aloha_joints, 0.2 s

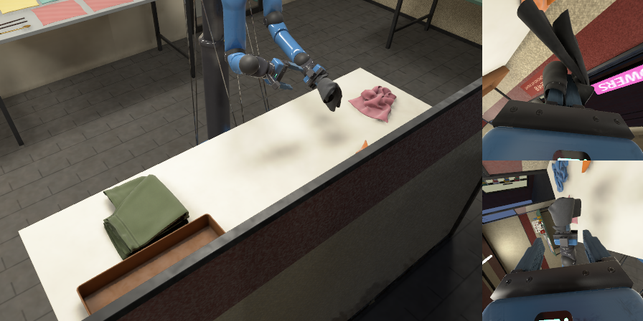R joints 58 -5 125 70 -113 -157, 382 -336 346, 64 61 -47, -34 -32 -88, 75. L joints -47 7 78 -28 0 -21, 506 -235 256, 68 -72 -8, 52 40 76, 8. Torso joints 826. Base. Camera 699 -1733 1246, -26 67 -69, 93 36 0
[-0.815, 0.130, 1.362, -0.493, -0.004, -0.369, 0.09, 1.016, -0.085, 2.174, 1.217, -1.965, -2.743, 0.80, 0.826, 0.000, 0.000, 0.000]

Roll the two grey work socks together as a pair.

[-0.815, 0.128, 1.368, -0.294, 0.001, -0.164, 0.00, 1.016, -0.085, 2.174, 1.217, -1.965, -2.743, 0.80, 0.827, 0.000, 0.000, 0.000]
